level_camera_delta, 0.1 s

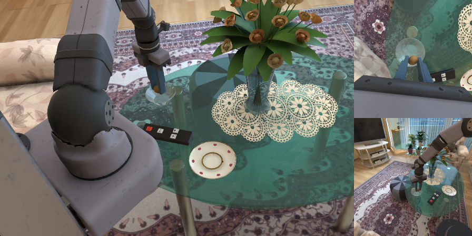R -157 762 891, 0 100 0, 70 0 -71, 29. Camera 1355, -9 72 69, 99 12 0

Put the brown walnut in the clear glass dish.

R495500512501500500471
